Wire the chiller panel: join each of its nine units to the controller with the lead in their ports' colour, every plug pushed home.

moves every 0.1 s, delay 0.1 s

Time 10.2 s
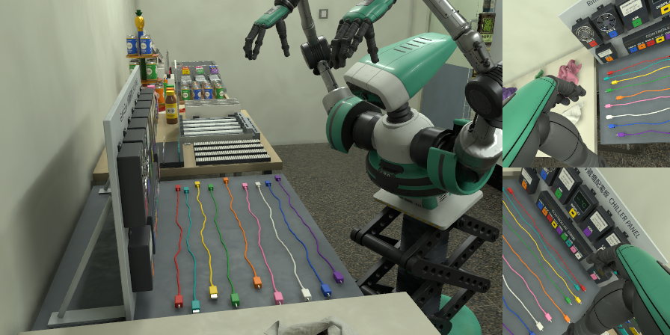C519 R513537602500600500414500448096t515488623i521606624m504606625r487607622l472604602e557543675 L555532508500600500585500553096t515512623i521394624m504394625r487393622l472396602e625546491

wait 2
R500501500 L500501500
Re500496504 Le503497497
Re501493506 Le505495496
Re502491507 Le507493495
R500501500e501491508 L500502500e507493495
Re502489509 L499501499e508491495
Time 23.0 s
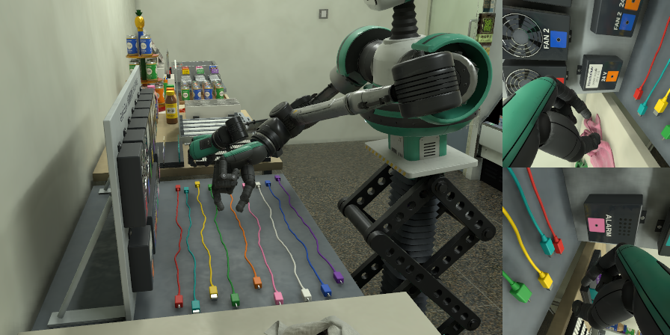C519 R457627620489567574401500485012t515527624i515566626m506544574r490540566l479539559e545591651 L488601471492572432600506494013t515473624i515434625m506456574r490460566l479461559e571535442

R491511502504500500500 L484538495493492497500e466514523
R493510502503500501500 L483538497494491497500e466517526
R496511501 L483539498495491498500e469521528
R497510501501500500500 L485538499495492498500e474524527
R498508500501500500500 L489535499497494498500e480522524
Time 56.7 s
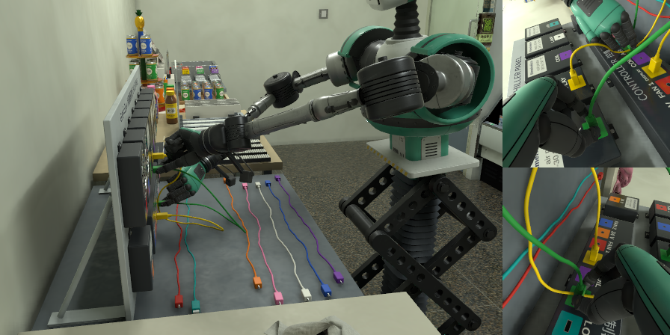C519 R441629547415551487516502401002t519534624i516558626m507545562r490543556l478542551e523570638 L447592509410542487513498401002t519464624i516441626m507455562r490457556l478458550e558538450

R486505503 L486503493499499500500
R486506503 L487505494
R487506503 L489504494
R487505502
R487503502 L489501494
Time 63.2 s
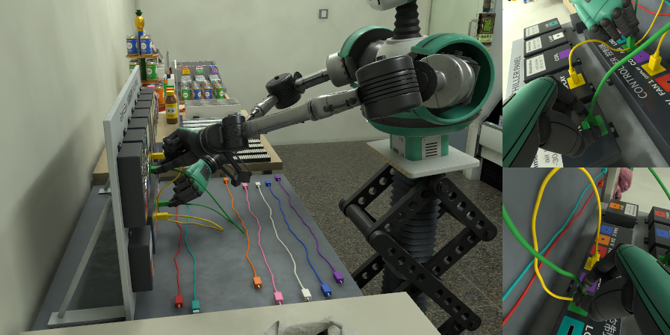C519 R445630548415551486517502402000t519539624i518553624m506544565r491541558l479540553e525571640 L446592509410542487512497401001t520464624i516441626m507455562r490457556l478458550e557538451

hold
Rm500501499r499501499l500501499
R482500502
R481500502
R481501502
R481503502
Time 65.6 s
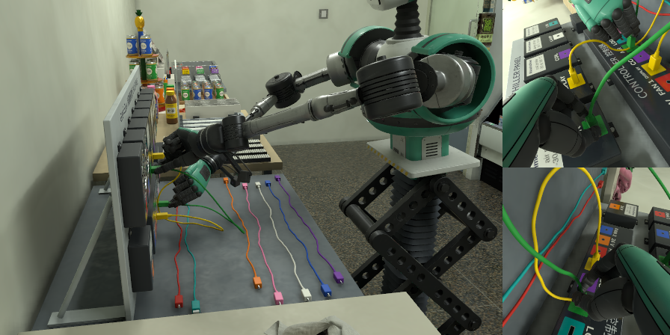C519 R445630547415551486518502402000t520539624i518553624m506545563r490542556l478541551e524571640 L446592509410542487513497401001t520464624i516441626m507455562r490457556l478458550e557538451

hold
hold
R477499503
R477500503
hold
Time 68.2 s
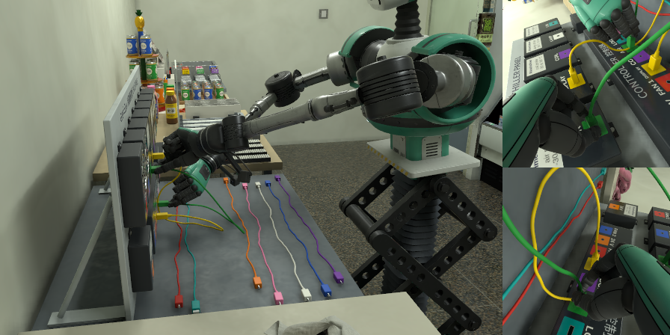C519 R445630547416552485518502402000t520539624i518553624m506545563r490542556l478541551e524570640 L446592509410542487513497401001t520464624i516440626m507455562r490457556l478458550e557538451

hold
R473501505
R473498505
R473496505
hold
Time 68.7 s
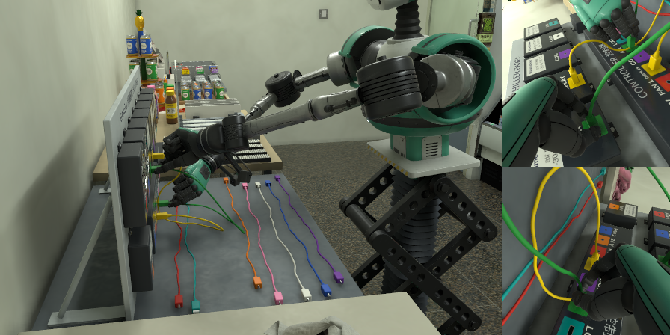C519 R445630547416552485519502402000t520539624i518553624m506545563r490542556l478541551e524570640 L446592509410542487513497401001t520464624i516440626m507455562r490457556l478458550e557538451

hold
R472498505
R472499505
R472500505
hold
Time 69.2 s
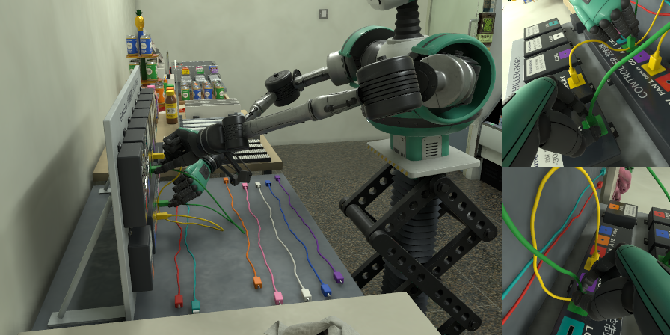C519 R445630547416552485519502402000t521539624i518553624m506545563r490542556l478541551e523569640 L446592509410542487513497401001t520464624i516440626m507455562r490457556l478458550e557538451

hold
R475500505t496511496i500491497r500501500
R478500505t495502498i499500499m500499504r501499502l500499501
R481501504t495492500i498510501m500499508r500499505l501498506
R483501504t495488501i498514502m500500508r500498509l501498507
R487501503t494486501i497515502m500500506l501499506
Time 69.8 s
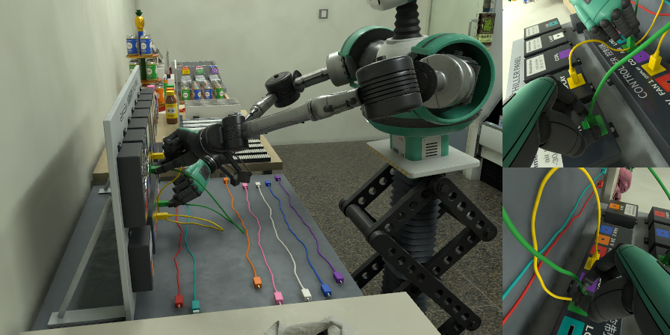C519 R445630547416552486518502402000t520539623i518554623m506544567r490541558l478540553e524570640 L446592509410542487512497401001t520464624i516441626m507455562r490457556l478458550e557538451

R490501503t493486502i496516503m500499504
R493502501t498496500i496516503r500500502l500500502
R500505499t500501500i497506501m500500501l500500501
R504503499t501502500i500497500
R504503500
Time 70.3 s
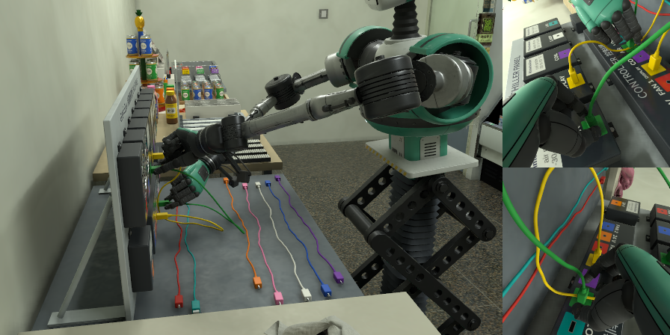C519 R443630548415550487517503401017t514525624i514572626m506543574r490540566l479539560e525572641 L446592509410542488512497401001t520464624i516441625m507455562r490457556l478458550e557538451

R502503499i501495499
hold
hold
hold
R496501499
R493501499
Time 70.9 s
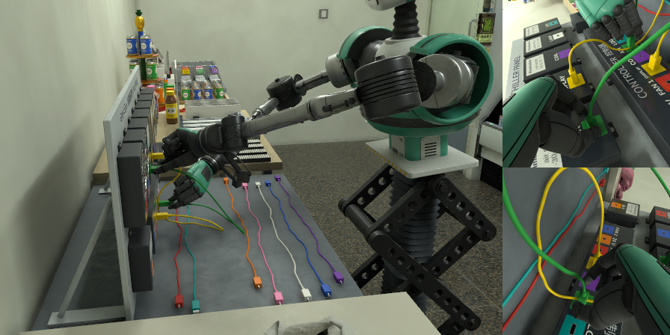C519 R445631548414550487516503401014t515526625i515567625m506544574r490540566l479539560e526573642 L446592509410542487512497401001t520464624i516441625m507455562r490457556l478458550e557538451

R492500498
R492500498
R492501498
R492501498
R494501499
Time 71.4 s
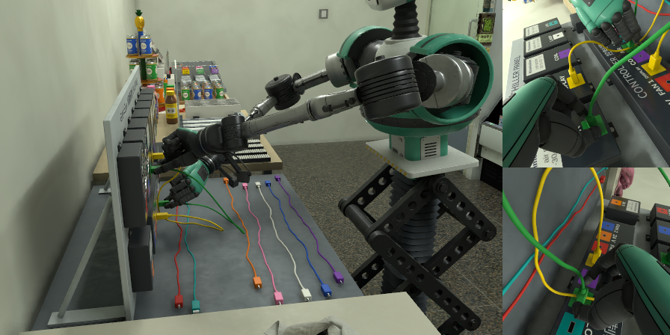C519 R443630548414550487516503401014t515526625i515567625m506544574r490540566l479539560e524572640 L446592509410542487512497401001t520464624i516441625m507455562r490457556l478458550e557538451

hold
hold
hold
Rt500505500i500496500
hold
Rt500505500i500496500
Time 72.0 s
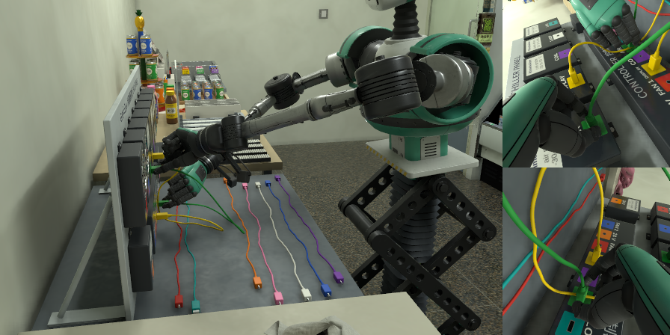C519 R442630548414550487516503401011t515529625i515565625m506544574r490540566l479539560e524571639 L446592509410542487512497401001t520464624i516441625m507455562r490457556l478458550e557538451

Rt500505500i500496500
Rt500505500i500496500
Rt500505500i500499500
Rt501507498i501494498
Rt502518494i503482494m500500498r500500497l500500498
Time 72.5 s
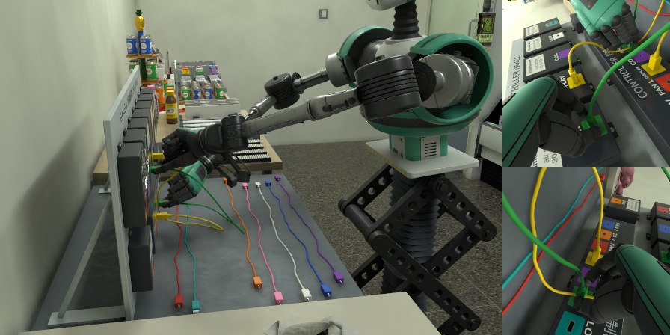C519 R442630548414550487516503401004t515534625i515562626m506544574r490540566l479539560e524571639 L446592509410542487512497401001t520464624i516441625m507455562r490457556l478458550e557538451

Rt503527489i505473489m500500497l501500497
Rt503529487i505471487m500500497r500500497
Rm500500497r500500497l501501497
Rm500500497r500500497
Ri504472487m500500497r500500497l500500498
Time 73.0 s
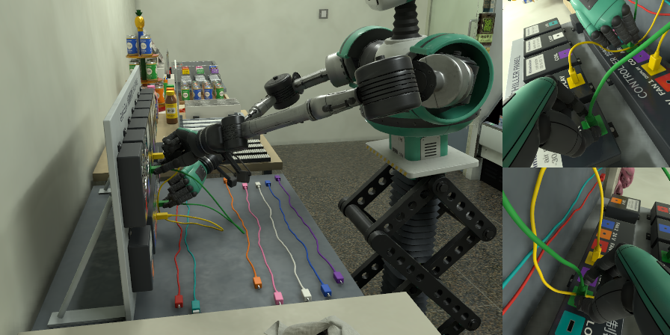C519 R442630548414550487516503401001t515536624i517560625m506544570r490540562l479540556e524571639 L446592509410542487512497401001t520464624i516441625m507455562r490457556l478458550e557538451

Rm500500497r500500497l500500498
hold
Rm500500497r500501497l500501498
hold
R499501499m500500497l500501498
R502501500
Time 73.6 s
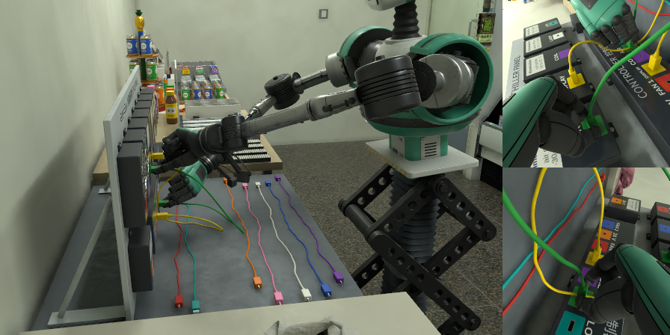C519 R442630548414550487516503401001t514536624i516560625m506544565r490541557l478540552e524571639 L446592509410542487512497401001t520464624i516441625m507455562r490457556l478458550e557538451

R506502500m500501498r500501499l500501499
R508502500
R509501500
R508501501r499502499
R506502501
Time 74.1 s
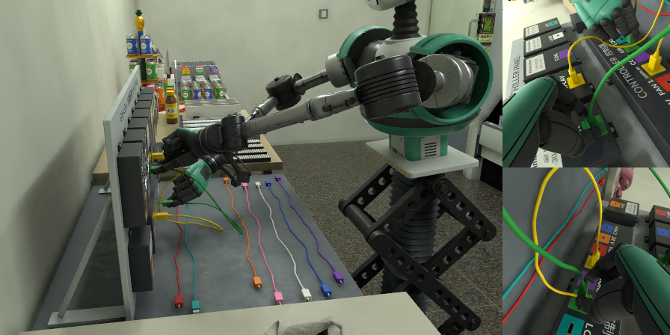C519 R445630548414550487516503401002t513536624i516561625m507545563r490542556l478542551e526573642 L446592509410542487512497401001t520464624i516441625m507455562r490457556l478458550e557538451

R506502501
R506502501
R506502501
R506501501
R506501501
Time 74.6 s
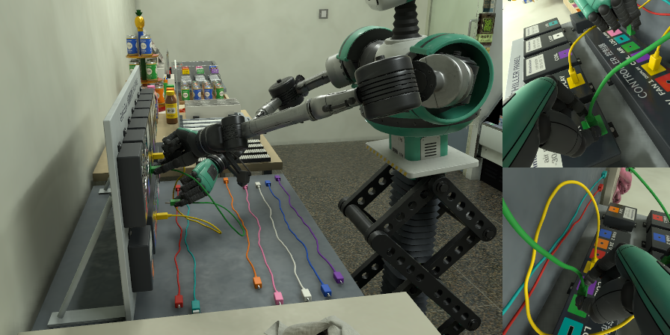C519 R450630549414550487516503401002t513536624i516561625m507545563r490543556l478542551e528575645 L446592509410542487512497401001t520464624i516441625m507455562r490457556l478458550e557538451

R504502501
hold
hold
hold
hold
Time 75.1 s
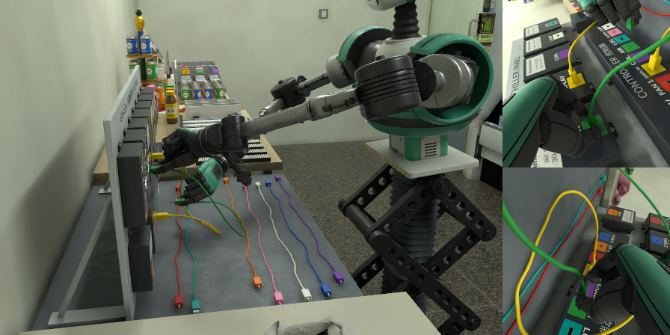C519 R452630549414550487516503401002t513536624i516561625m507545563r490543556l478542551e529576646 L446592509410542487512497401001t520464624i516441625m507455562r490457556l478458550e557538451

R494502498t505526489i505473488
R490503498500501499500t504524490i504475490
R488503498499501499500t504522491i504477491
R488502499t504521492i502478491
R488502499499501500500t506519493i500479492
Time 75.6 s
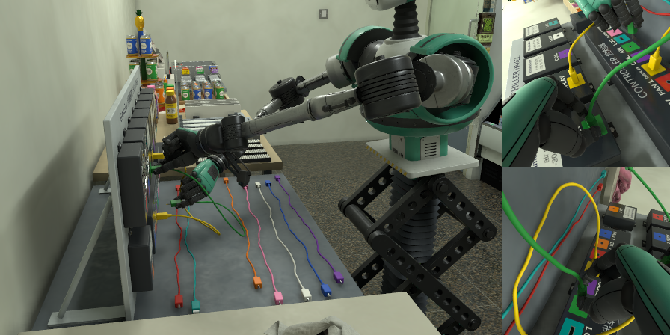C519 R449630549415551488515502401001t511537624i519560626m507545563r490543556l478542551e528575645 L446592509410542487512497401001t520464624i516441625m507455562r490457556l478458550e557538451

R489503498t507519493i502480492
R492503499i503481493
R495502499500500499500t505519493
R498501499
Rt502519493
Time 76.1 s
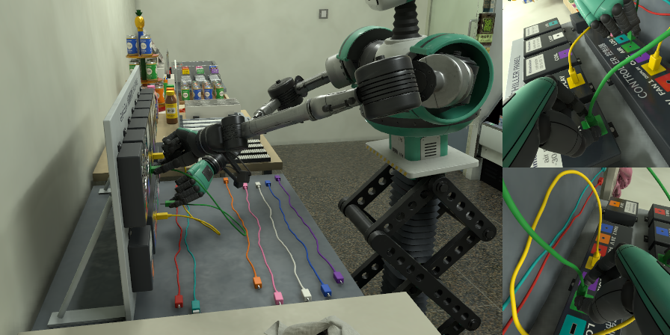C519 R446630548415551488515501401002t514535624i515561626m507545563r490543556l478542551e527575642 L446592509410542487512497401001t520464624i516441625m507455562r490457556l478458550e557538451

hold
hold
R496502499500498499500
R494501500500497499500
R493500500
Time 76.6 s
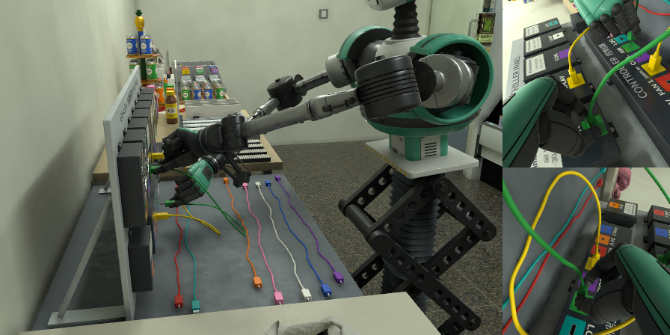C519 R446630548415551486516501401002t513536624i515561626m507545563r490543556l478542551e526574642 L446592509410542487512497401001t520464624i516441625m507455562r490457556l478458550e557538451

R493501500
R494502499
R495501499
R495501499
R494501500
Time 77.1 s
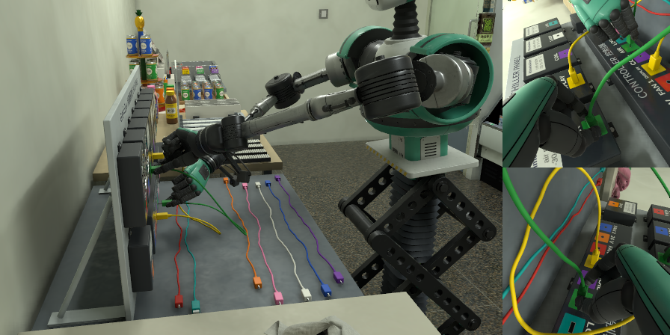C519 R444630548415551486517501402002t513536624i515561626m507545563r490543556l478542551e525571641 L446592509410542487512497401001t520464624i516441625m507455562r490457556l478458550e557538451

hold
hold
hold
R494502500501500500500t504527489i505473488m500500501r500500501
R492502500t506533484i507467483
R491502500
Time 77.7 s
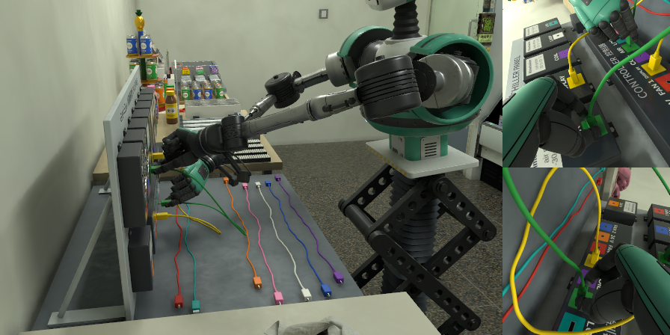C519 R443630548415551485518501402002t513536624i515560626m507545563r490543556l478542551e524570640 L446592509410542487512497401001t520464624i516441625m507455562r490457556l478458550e557538451

R491502500501500499500i506467483r500500499
R491502501t505533484m500500499
R489501501501500500500
R488502501
R487502501
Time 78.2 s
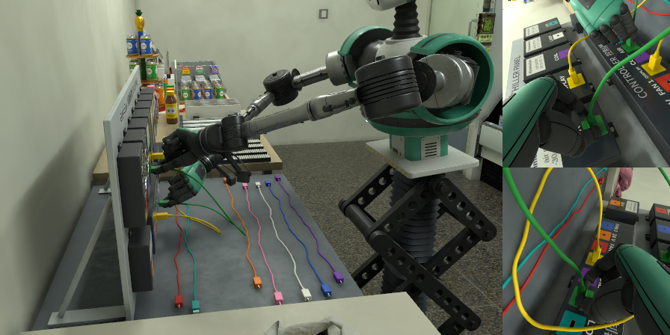C519 R442630548416552485519502402001t514536624i516560626m507545563r490543556l478542551e523568639 L446592509410542487512497401001t520464624i516441625m507455562r490457556l478458550e557538451

hold
R491502502
hold
hold
R494502501t502517494i502482493 L494502497t499482494i503519493
R497501500t500501500i500499500 L498502499t500501500i500501500
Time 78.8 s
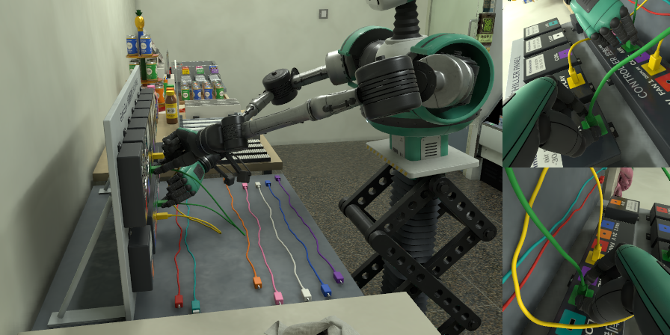C519 R441630548416552485519502402001t514537624i516561626m507545562r490543556l478542551e522567638 L446592509410542487512497401001t520464624i516441625m507455562r490457556l478458550e557538451

R498501499t500499500i500501500 L499502500i500499500
R498500499t500499500i501501500 L500502501t500501500i500498500
R500499499t500498500i500501500 L501501501t500501500i500498500
R503496500t500498500i500502500 L504497501t500502500i500498500
R508490502t500492499i499506499m500499504r500498504l500499503 L509490501t498506500i499495500m500501504r500502503l501501503
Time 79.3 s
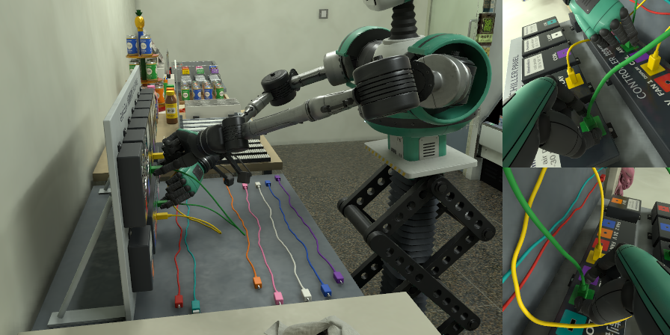C519 R440630548416552486518503402006t514533625i516563626m507545562r490543556l478542551e522568639 L446592509410542486514497401006t520468624i515438626m507455562r490457556l478458550e558537451

R514484504i499504499r500499504 L516485501501499500500t497505500r500501503
R526486510500504499500t501495500i499502500m500500506r500498507l501498506 L529490500501496500500t497504500m499501508r500502506l501502506e516483490
R538491516500508497500m500500506 L542499498502493500500t497501500m499500504r500501504l500501503e523488485
R544494522500510497500t501500501i500499500r500501503l500500503 L550506497503491500500m500500503e527495482
R543493525500512498500m499501503r500500502l500500502 L550508495503489499500m500500502r500500502l500500502e528505482
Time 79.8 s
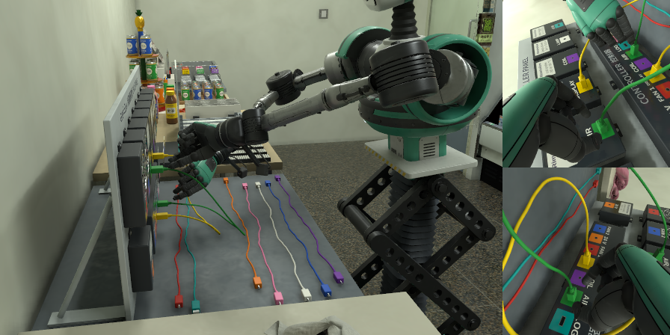C519 R451625552416554491513502401015t515526624i515568626m507544569r490541563l478539557e528570649 L458589509411542482519499402014t517473624i515433626m506457569r490459562l478460556e565531446

R537495528501515498500m499500502r500500502e526510526 L543513493503486498500r500500502e524516484
R528495529501517498500m500500502r500499502e521505520 L534516490504484498500m500500502r500500502e517522488
R518497530500518499500l501500501e516504515 L522519488504482498500m500500502r500500502l501500502e507519495
R509498529500519500500m500500502 L513519487504482497500m500500502
R504498529501519500500 L509519488503482497500m500500502
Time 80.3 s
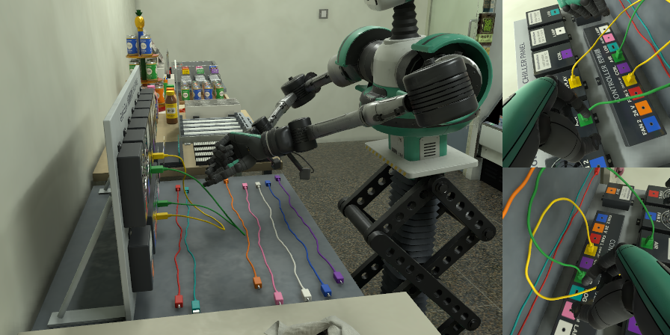C519 R469621567418556513486502401014t515526625i515567625m506544573r490541565l478539559e541575662 L479595504419546463544505410014t515473624i515432626m507457572r490459564l478460558e576538439

R502498528501518499500 L508518488503482497500m500499502r500501501
R499499526501518499500 L508518488504482497500
R496500525500519500500 L506518486504482498500
R493502524500519500500 L503518484503482498500
R489503523500518500500 L500517483502482497500e485505509
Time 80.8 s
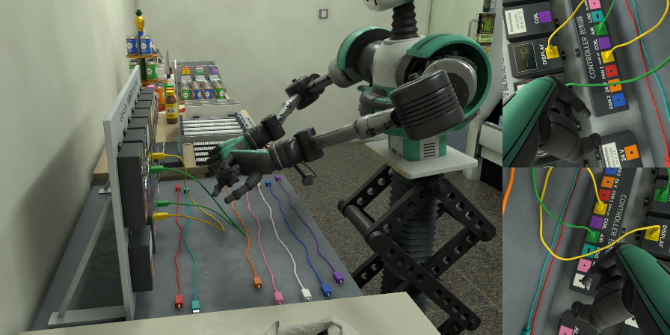C519 R469621583428556540453503412014t515526625i515567625m506544574r490540566l479539559e544577664 L484606496437553442571508430014t515473624i515432626m507456574r490460566l479460559e571544441

R486504521499518499500 L496516481502482497500
R483505520499518499500 L493516479502482497500
R481506519499518500500 L490516477501482498500
R479506519499518500500 L487515475501482498500
R479506519499518500500 L485514474501482498500
